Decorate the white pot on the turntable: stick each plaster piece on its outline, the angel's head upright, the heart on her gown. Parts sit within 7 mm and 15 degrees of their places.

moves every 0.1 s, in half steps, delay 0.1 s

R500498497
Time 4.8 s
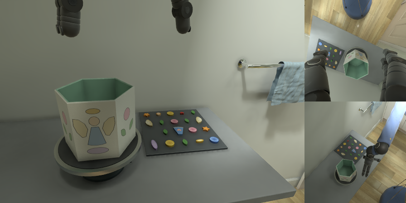C525 R495499319500600499415499447152t500408677i515590678m485590678e601394345

E492509
E474530
E455552
E450558
E462543
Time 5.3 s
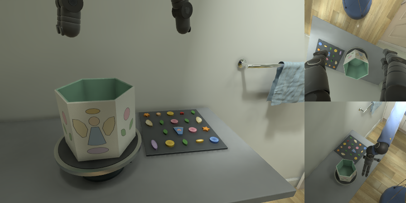C525 R495499319500600499415499447152t500408677i515590678m485590678e601394346

hold
hold
hold
hold
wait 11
R499498497495502502500t500504500i500496500m500496500e511504505
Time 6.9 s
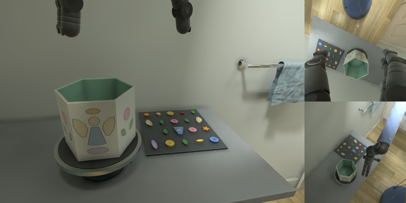C525 R495499319500600499415499447152t500408677i515590678m485590678e601394346

R498500499488506503500t500512500i500488500m500488500e524514515
R499506506473512508500
R501512513458520512500t500510499i500490499m500490499e571588571
R504512521445526515500t500507499i500490499m500490499e592618584
R507510525439528515500t500506500i500489500m500489500e598636585
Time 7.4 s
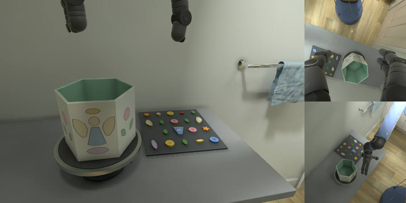C525 R495500320494598481411486456133t500421677i515577678m485577678e610403353

R508510532437530514500t500506500i500488500m500488500e601648578
R508512536436532511500t500507500i500487500m500487500
R510516546439532508500t500508500i500488500m500488500
R511520553444530508500t500508500i500488500m500488500
R513526558447528507500t500508500i500488500m500488500
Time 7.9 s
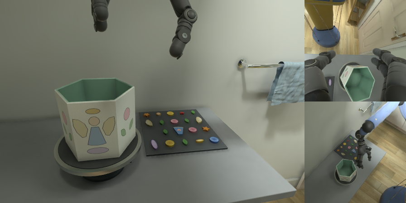C525 R496503329474574438407463495104t500432677i515558678m485558678e634439371

R516536564449528506500t500509500i500488495m500488495
R516544568452528505500t500509500i500488489m500488489
R514552572457526503500t500510500i500487483m500487483
R513560574460524502500t500510499i500489487m500489487e550610496
R513568576462524503500t500512492i500489493m500489493e546610494
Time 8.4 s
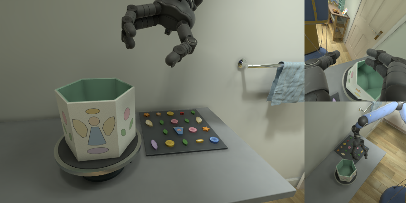C525 R500512347454542422412466533069t500446677i515538667m485538667e652473375

R513576576462524501500t500512487i500492498m500492498e540610489
R514584576464524502500t500512484e535606485
R511592575467524501500t500511489
R509596574470524500500t500509495
R507602569472522499500t500507499
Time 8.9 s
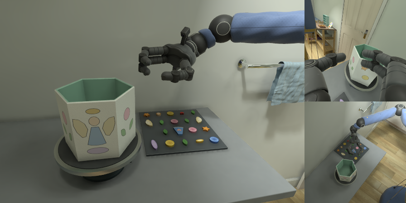C525 R503532368438516423422481559038t500465660i515526660m485526660e661499372

R505600563475520498500t500498503
R503598558477518497500t500502500
R499586548483516499500t500503499e490566489
R498570534487514499500
R495538515492508499500
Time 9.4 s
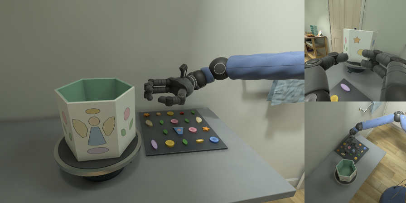C525 R505558385426502433433497574032t500471659i515526660m485526660e661520368

R494512499
R492498494
hold
R499496497
hold
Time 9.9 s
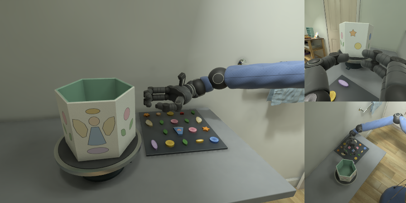C525 R504564387424500435435500576030t500473659i515526660m485526660e660525367

hold
hold
hold
R498494495
hold
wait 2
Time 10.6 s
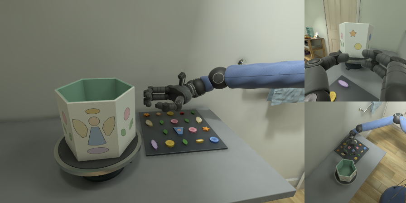C525 R504563387424500435435500576030t500473659i515526660m485526660e660524367

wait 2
Re496496500
Re494492499
R499498497e492490499
Re489486500
Re489484500
Re489480500
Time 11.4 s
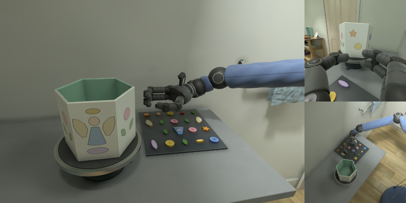C525 R504563387424500435435500576030t500473659i515526660m485526660e660522367

Re487482499
Re486480498
Re485478500
Re485478500
Re486478498
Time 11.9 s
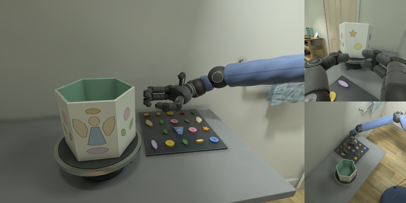C525 R503563387424500435435500576030t500473659i515526660m485526660e657516367

Re485478500
Re485478500
Re483480499
Re483478499
Re483480499
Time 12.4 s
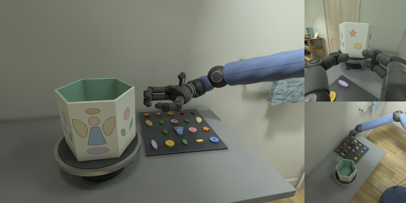C525 R504563387424500435435500576030t500473659i515526660m485526660e654510367

Re483480499
Re483480499
Re481480498
Re481480498
R497496497e481480498
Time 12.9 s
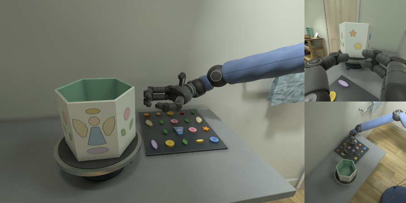C525 R504564387424500435435500576030t500473659i515526660m485526660e651504367

R499496497e481482498
Re482482496
Re482484496
R499496497e484490497
Re487494499
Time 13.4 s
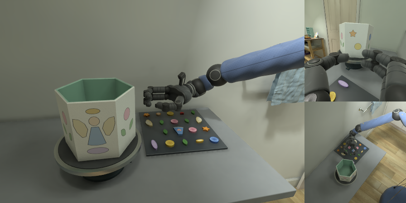C525 R504563387424500435435500576030t500473659i515526660m485526660e647498366

hold
hold
hold
R502496496501500492500
R502498495504500480500
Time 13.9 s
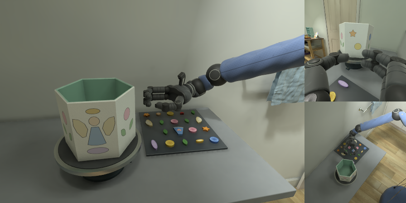C525 R503563387424500435435500576030t500473659i515526660m485526660e647497366

R504502491511500465500
R505508485516498454500
R511520476522498444500e488406532
R517530471529496439500e478408530
R525536469536494439500e467408531
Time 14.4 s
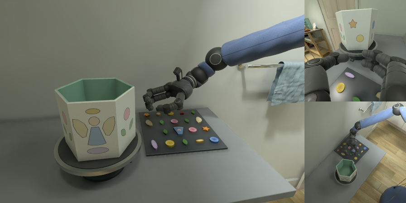C525 R505567384429530437437513577030t500473659i515526660m485526660e648481372

R528540471539492441500
R532540477545490443500
R532538481548488447500
R531534485550486450500e428430519
R527528488553486454500e418436518
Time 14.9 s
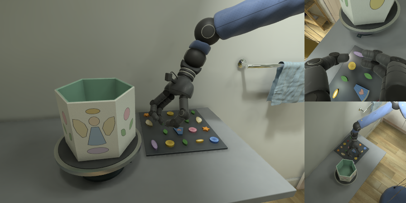C525 R513580378459579454441516579030t500473659i515526660m485526660e640460377

R519518491554486456500e408446514
R514514493552486462500e404454510
R507506494544486469500
R501500494534488478500
R496504494521492487500
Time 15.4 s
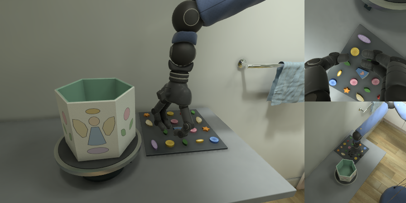C525 R520586378494599491436503576030t500473659i515526660m485526660e620446380

R495506496
R499506497
hold
hold
R498498495
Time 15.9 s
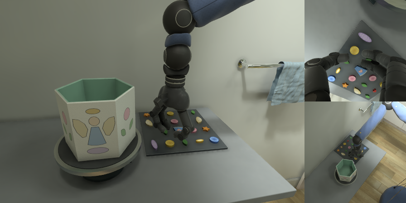C525 R520588378499600500433499574030t500473659i515526660m485526660e614446381

hold
hold
R500510496
R499526493
R499534493499500497500
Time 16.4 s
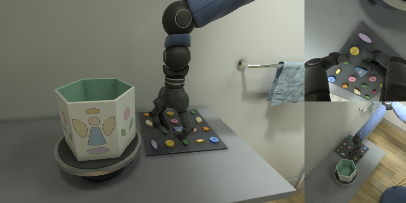C525 R520589377499600500433499574030t500473659i515526660m485526660e613446381

R499532493
R498524495500500500500
R499514497
Re496500500
R500500496
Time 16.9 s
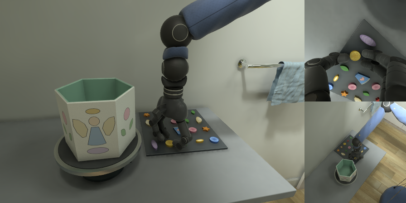C525 R519596377500600500433500574030t500473659i515526660m485526660e611452380

hold
hold
hold
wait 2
R501500498
R501506498
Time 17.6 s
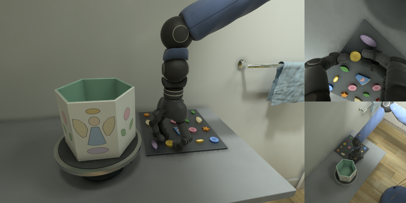C525 R519597377500600500433500574030t500473659i515526660m485526660e610451380

R499508497
R499508497
hold
hold
Rt500499500
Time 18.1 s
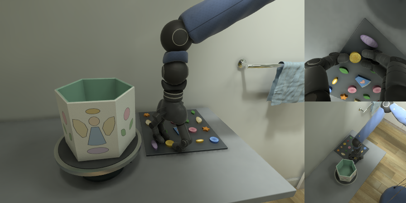C525 R519599377500600500433500574030t500473658i515526660m485526660e610452380

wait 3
R500500496
R500502496i500500501
hold
R499502497
Rt500500501m500500501
hold
Rm500501501
Ri500501501
hold
R500494496
R500486496
hold
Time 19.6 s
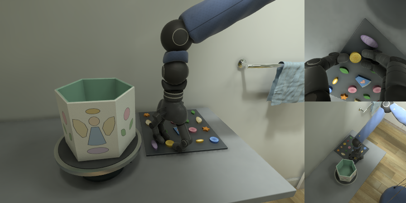C525 R520598377500600500433500574031t500472659i515526660m485526660e610452380

R499492497
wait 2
Rt500506500i500494500m500495500
hold
R501496498i500494500m500495500
Rt500498500i500495500m500495500
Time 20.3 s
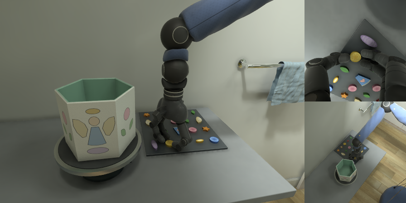C525 R519597377500600500433500574023t500476659i515522661m485523660e610452380

Rt500499499i500499499m500499499
Rt500501498i500498498m500498498
Rt500506498i500496498m500495498
Rt500505498m500496499
Rt500504498i500497499m500497499
